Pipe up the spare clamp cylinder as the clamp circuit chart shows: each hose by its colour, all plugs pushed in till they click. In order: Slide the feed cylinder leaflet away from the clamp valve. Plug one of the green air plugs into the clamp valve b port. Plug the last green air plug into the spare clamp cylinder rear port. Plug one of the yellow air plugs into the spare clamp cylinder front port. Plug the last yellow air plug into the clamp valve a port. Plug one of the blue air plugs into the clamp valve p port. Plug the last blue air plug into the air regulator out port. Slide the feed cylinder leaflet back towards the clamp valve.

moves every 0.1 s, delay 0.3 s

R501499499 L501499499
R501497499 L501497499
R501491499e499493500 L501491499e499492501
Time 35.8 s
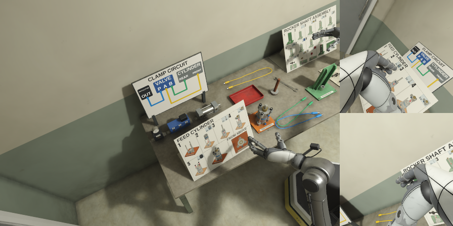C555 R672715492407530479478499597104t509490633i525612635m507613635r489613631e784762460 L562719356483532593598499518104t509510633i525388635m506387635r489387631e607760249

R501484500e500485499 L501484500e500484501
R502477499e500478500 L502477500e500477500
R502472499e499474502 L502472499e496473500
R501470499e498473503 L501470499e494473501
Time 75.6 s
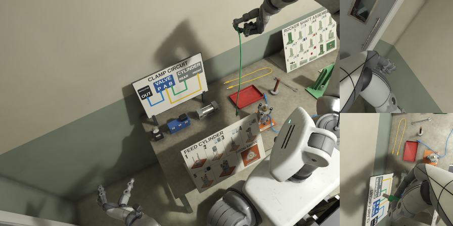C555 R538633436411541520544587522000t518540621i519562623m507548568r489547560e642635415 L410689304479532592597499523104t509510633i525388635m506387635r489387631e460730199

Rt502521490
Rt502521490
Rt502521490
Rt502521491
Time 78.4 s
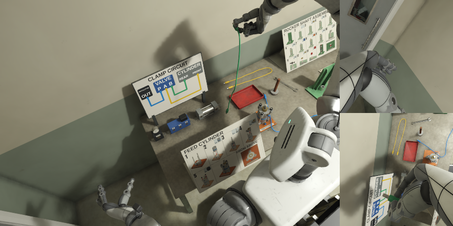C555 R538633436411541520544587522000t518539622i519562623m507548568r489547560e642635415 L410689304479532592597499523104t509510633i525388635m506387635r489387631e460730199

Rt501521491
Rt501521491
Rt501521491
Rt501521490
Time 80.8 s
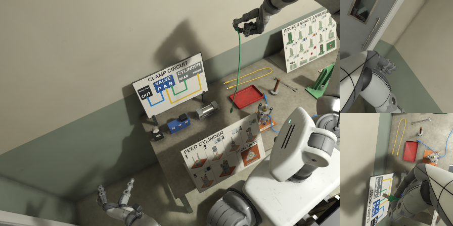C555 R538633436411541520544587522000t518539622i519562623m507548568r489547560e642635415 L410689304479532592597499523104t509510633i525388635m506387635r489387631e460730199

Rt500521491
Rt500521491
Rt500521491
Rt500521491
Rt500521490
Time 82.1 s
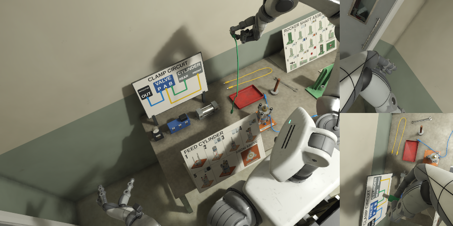C555 R535642434412543520546586523000t518539622i519562623m507548568r489547560e641637416 L410689304479532592597499523104t509510633i525388635m506387635r489387631e460730199

R481548489501499495500t500521490
R478547488501498495500t500521491i503480488
R473544487501498495500t500521491
R468539485501498494500t500521490
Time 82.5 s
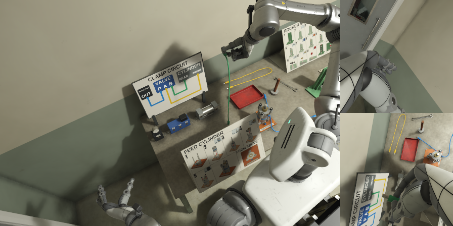C555 R526662430414548519552582525000t518539622i520562624m507548568r489547560e636640420 L410689304479532592597499523104t509510633i525388635m506387635r489387631e460730199

R462533483501498494500t500521490
R458526481502498494500t500521490e442499506
R455519480502498494500t499521490e438496501
R453512479501498494500t499521490e436495496
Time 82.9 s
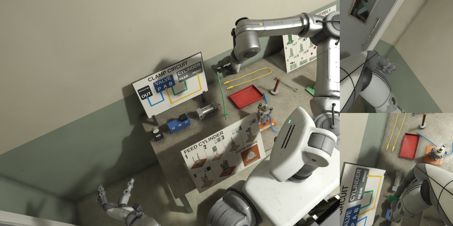C555 R515681426418554517557577528000t518539622i519562623m507548568r489547560e622643426 L410689304479532592597499523104t509510633i525388635m506387635r489387631e460730199

R451507478501499495500t499521490
R451504478501499495500t499521490
R452504479501498495500t499521490
R453508478502498494500t499521490
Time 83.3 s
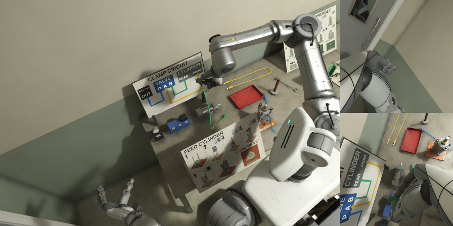C555 R493691417423562516563571531000t518539622i519562623m507548568r489547560e591642427 L410689303478532592597499523104t509510633i525388635m506387635r489387631e460730199

R459518478502498494500t499521490
R470531479502498494500t499521490
R485541482501498495500t499521490
R502547487501499496500t499521490
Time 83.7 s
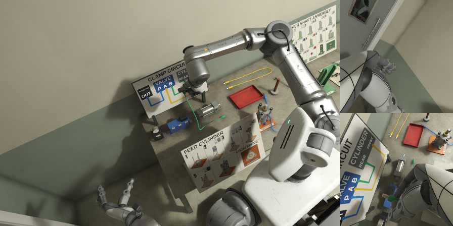C555 R473695409429569515569564534000t518539622i519562623m507548568r489547560e566642420 L410689304478532592597499523104t509510633i525388635m506387635r489387631e460730199

R515549491501499496500t499521490
R521550494500499496500t499521490
R521550495500499497500t499521490
R519551496500499497500t499521490
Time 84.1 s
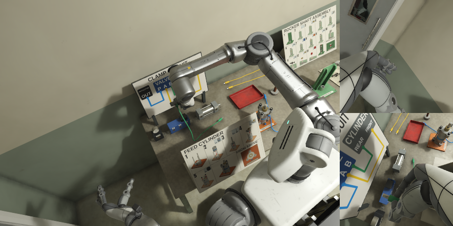C555 R467710402434573515573559536000t518539622i519562623m507548568r489547560e557648418 L409689303479532592597499523104t509510633i525388635m506387635r489387631e460730199

R517551498501499497500t499521490
R514552501t499521490
R510553504500499498500t499521490
R506553506t499521490e494530501
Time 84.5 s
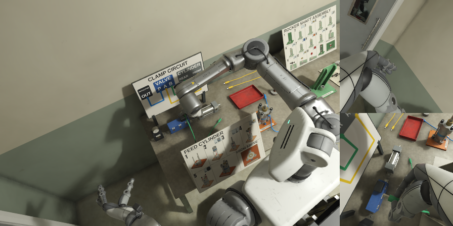C555 R476734400437576514575555537000t518539622i519562623m507548568r489547560e557661421 L410689303479532592597499523104t509510633i525388635m506387635r489387631e460730199

R502552509t499521490
R499552511501499500500t499521490
R497548511t499521490
R498542510501499501500t499521490
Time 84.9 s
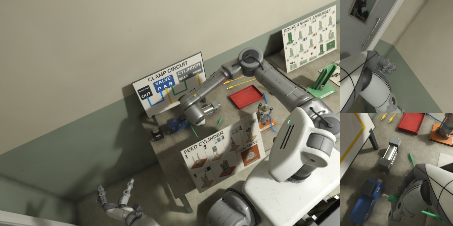C555 R478753401439578514576553539000t518539622i519562623m507548568r489547560e556670422 L410689303479532592597499523104t509510633i525388635m506387635r489387631e460730199

R498533508t499521490
R499525506t499521490
R500517504t499521490
Rt499521490
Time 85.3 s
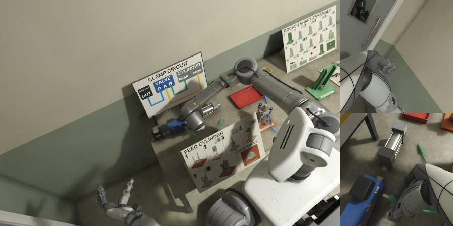C555 R477774406439578514575552540000t518539621i519562623m507548568r489547560e554683422 L410689303479532592597499523104t509510633i525388635m506387635r489387631e460730199

R501501501t499521490
Rt499521490
Rt498521490i504479487
Rt498521490
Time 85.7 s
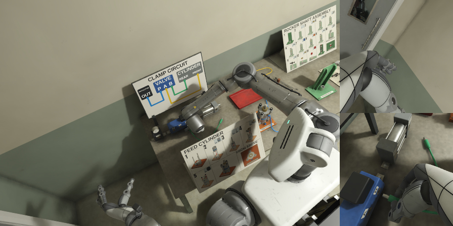C555 R476782408438577514575553540000t518539621i519562623m507548568r489547560e553689421 L410689303479532592597499523104t509510633i525388635m506387635r489387631e460730199

Rt499521490
Rt499521491i503480488
R501499500t499521491
Rt499521491
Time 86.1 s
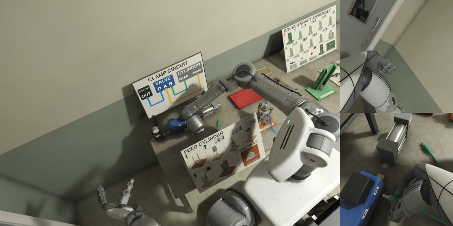C555 R476782408438577514575553540000t518539621i520562623m507548568r489547560e553688421 L410689303479532592597499523104t509510633i525388635m506387635r489387631e460730199

Rt499521490
Rt499521490
Rt499521490
R501498502t499521490
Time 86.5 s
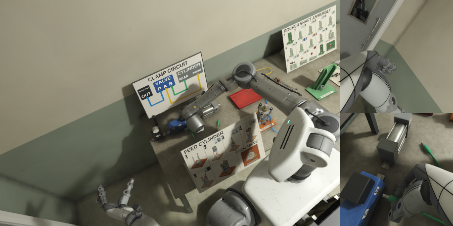C555 R476782408438577514575553540000t518539622i519562623m507548568r489547560e553688421 L410689303479532592597499523104t509510633i525388635m506387635r489387631e460730199

R501498504499500500500t499521490
R501498506t499521490
R501499505t499521490
R500499505t499521490
R500499504t499521490
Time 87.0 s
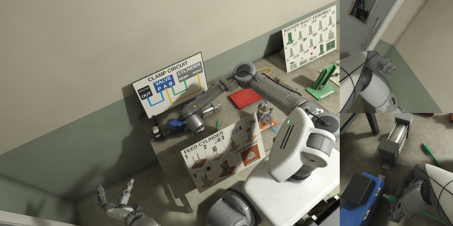C555 R476781409438578513575553540000t518539622i519562623m507548568r489547560e554688421 L410689303479532592597499523104t509510633i525388635m506387635r489387631e460730199

R500499503t499521490
R500500502t499521490
R501501501t499521490
R501501501t499521491
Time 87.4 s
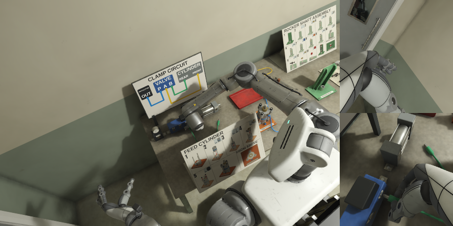C555 R476781411438578513575553539000t518539622i519562623m507548568r489547560e554689422 L410689303479532592597499523104t509510633i525388635m506387635r489387631e460730199

R501501501t499521491
R500501501t499521491
R500501501t499521490
R501501501t499521490
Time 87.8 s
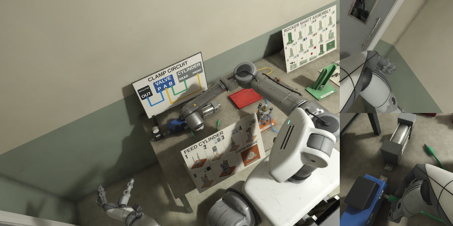C555 R476782411438577513575553540000t518539622i519562623m507548568r489547560e554689422 L410689303479532592597499523104t509510633i525388635m506387635r489387631e460730199

R501501501t498521490
R501501502t498521491
R500499502t498521491
R500497503t498521491
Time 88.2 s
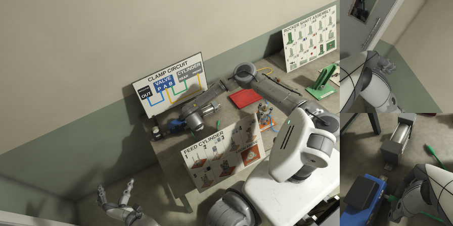C555 R476783411438577513575553540000t518539621i519562623m507548568r489547560e554689422 L410689303479532592597499523104t509510633i525388635m506387635r489387631e460730199

R499497504t498521490
R499497505t498521490
R499498505500501500500t498521490
Rt498521491
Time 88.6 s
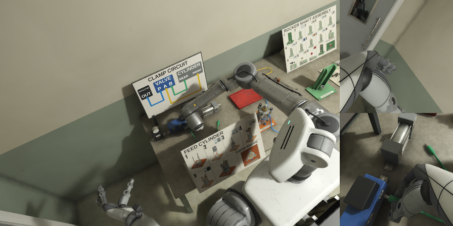C555 R476782411438578513575553540000t518539622i519562623m507548568r489547560e554689422 L410689303479532592597499523104t509510633i525388635m506387635r489387631e460730199

Rt498521491
R499499504500500500500t498521491
Rt498521490
Rt498521490
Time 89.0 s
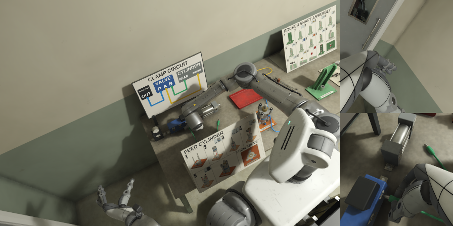C555 R476782411439578513575553539000t518539621i519562623m507548568r489547560e554689422 L410689303479532592597499523104t509510633i525388635m506387635r489387631e460730199

Rt498521490
R501499501t498521491
R503498497t498521491
R503497496t498521490i504479487
R503495497t498521490
R501495499t498521490
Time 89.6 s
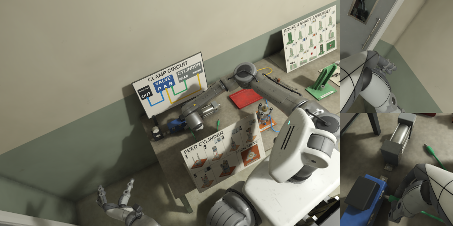C555 R476782411439578513575553539000t518539622i519562623m507548568r489547560e554689422 L410689303479532592597499523104t509510633i525388635m506387635r489387631e460730199

R500497502t498521491i503480488
Rt498521491
R501500502t498521491
R501501501t498521490
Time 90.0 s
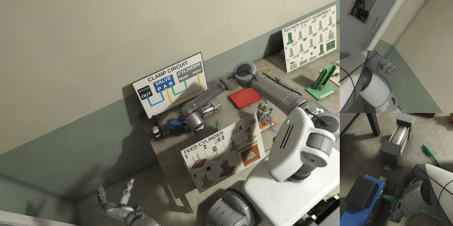C555 R476781411439578513575553539000t518539622i520562623m507548568r489547560e554688422 L410689303479532592597499523104t509510633i525388635m506387635r489387631e460730199

Rt498521490
R501501501t498521490
R501501501t498521491
R501502501t498521491
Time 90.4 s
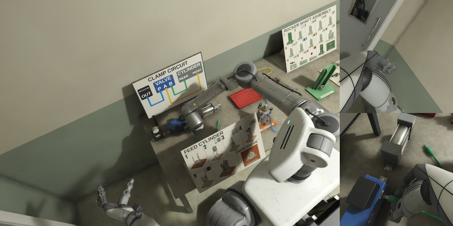C555 R476781411439578513575553539000t518539622i520562623m507548568r489547560e554689422 L410689303479532592597499523104t509510633i525388635m506387635r489387631e460730199

R501502501t498521491
Rt498521490
R500501501t498521490
R500501501t498521490
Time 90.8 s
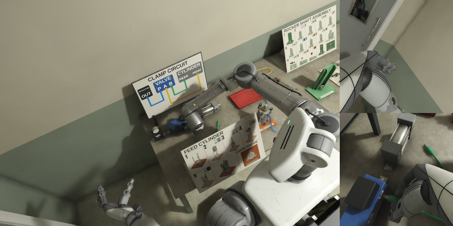C555 R476782411439578513575553539000t518539622i520562623m507548568r489547560e554689422 L410689303479532592597499523104t509510633i525388635m506387635r489387631e460730199

R501502501t498521491
Rt498521491
R501501501t498521491
R500501501t498521490
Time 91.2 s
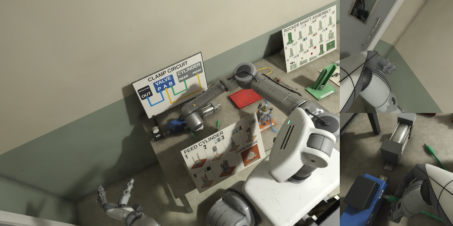C555 R476783411439578513575553539000t518539621i520562623m507548568r489547560e554690422 L410689303479532592597499523104t509510633i525388635m506387635r489387631e460730199

R500501501t498521490
R500499501t498521490
R500496501t498521491
R500495502t498521491
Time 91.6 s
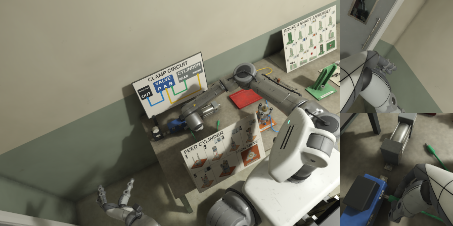C555 R476783411439578513575553539000t518539622i520562623m507548568r489547560e554690422 L410689303479532592597499523104t509510633i525388635m506387635r489387631e460730199

R500495502t498521491
R500496502t498521490
Rt498521490
Rt498521490
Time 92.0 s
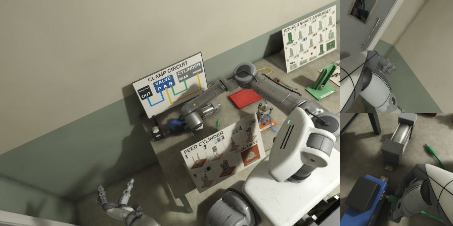C555 R475783412439578513576553539000t518539622i520562623m507548568r489547560e554690422 L410689304479532592597499523104t509510633i525388635m506387635r489387631e460730199

Rt498521490
Rt498521490
R499498503t498521490
R498498505t498521490
R498498506t498521490
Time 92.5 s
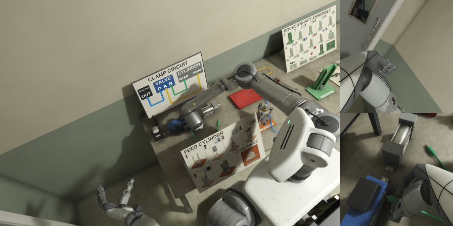C555 R475782412439578513576553539000t518539622i520562623m507548568r489547560e554689422 L410689303479532592597499523104t509510633i525388635m506387635r489387631e460730199

R498499506t498521490
R497498507t498521490
R497498508t498521490
R496498510t498521490
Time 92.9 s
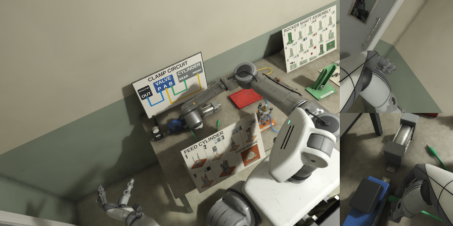C555 R475782413439578513576553539000t518539622i520562623m507548568r489547560e554690422 L410689303479532592597499523104t509510633i525388635m506387635r489387631e460730199

R496498511t502521491i504479487
R496498510t502521491
Rt502521491i504480488
R498498505t502521490
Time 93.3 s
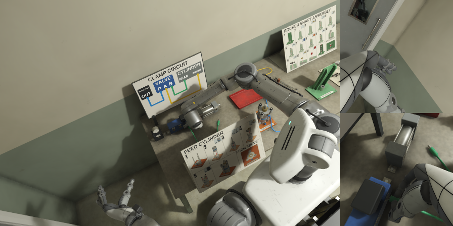C555 R475782414439578513576553539000t518539622i519562623m507548568r489547560e554690422 L410689303479532592597499523104t509510633i525388635m506387635r489387631e460730199

R500498502t502521490
Rt502521490
R500498502t502521490
Rt502521490
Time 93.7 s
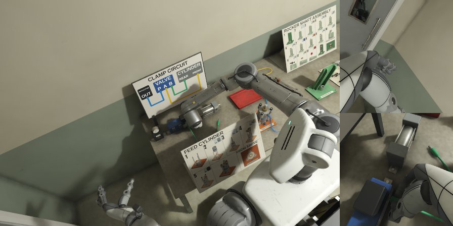C555 R474782415439578513576553539000t518539622i519562623m507548568r489547560e554690422 L410689303479532592597499523104t509510633i525388635m506387635r489387631e460730199

Rt502521490
Rt502517493i504484491
R500498501t500507498i501493497
R501498500t500499500i500500501
Ri500501500
Rt500499500
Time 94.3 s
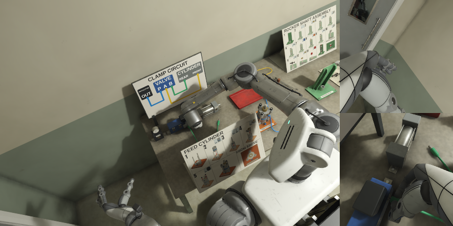C555 R474782415439578513576553539000t518539622i519561623m507548568r489547560e554690422 L410689303479532592597499523104t509510633i525388635m506387635r489387631e460730199

R501500499500501500500t500499500i500501499
R501501497500502500500t500497500i500502500
R500502495500503500500t499495500i499504500
R500501495500503500500i500503500
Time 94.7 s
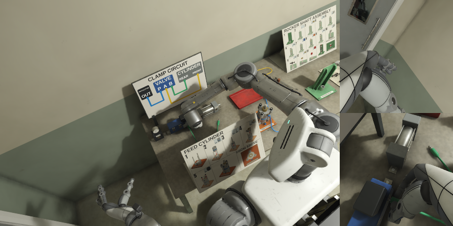C555 R474782415439578514576553539002t518538622i519563624m507548568r489547560e555689422 L410689304479532592597499523104t509510633i525388635m506387635r489387631e460730199

Rt500499500
R501500499m500499502r500499502
Rm500499505r500498505
Rm500499506
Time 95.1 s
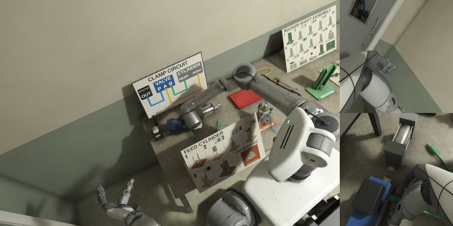C555 R474783414439578516577553536008t517534622i518567623m507548568r489547560e553690421 L410689303479532592597499523104t509510633i525388635m506387635r489387631e460730199

Rt500501500m500500510r500498509
Rt501505500i500496500
hold
Rt501505500i500496500
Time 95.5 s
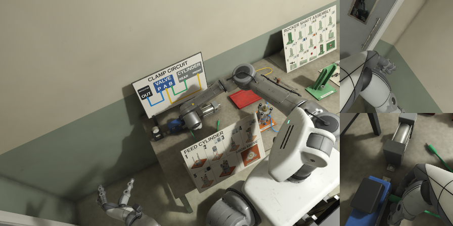C555 R474783414439578516577553536007t517534622i519567623m507547572r489545564e553690421 L410689304479532592597499523104t509510633i525388635m506387635r489387631e460730199

Rt500501500i500499500
Rt501508497i502492496m500500499r500500499
Rt501516493i503484491m500500496r500500497
Rt502523489i504478487
Rt502521490i504479488m500500497r500500497
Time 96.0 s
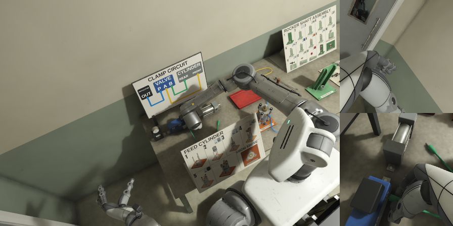C555 R474783413439578516577553536002t518538623i518565624m507547580r489544571e553690421 L410689303479532592597499523104t509510633i525388635m506387635r489387631e460730199

Rt502521491m500500497r500500497
Rt502521491m500500497r500500497
Rt502520491m500500497r500500497
Rt502520491m500500497r500501497
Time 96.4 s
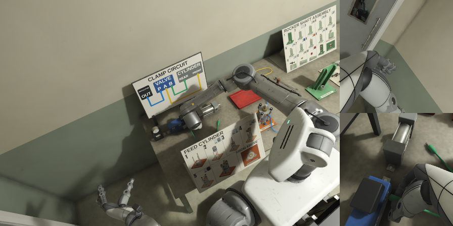C555 R474783413439578516577553536000t518540621i520564623m507547576r489544568e553691421 L410689303479532592597499523104t509510633i525388635m506387635r489387631e460730199

Rt502520491m500500497r500501497
R501498501t502520491m500500497r500501497
R500498503t502520491m500501497
R499499505t502520491r500501498
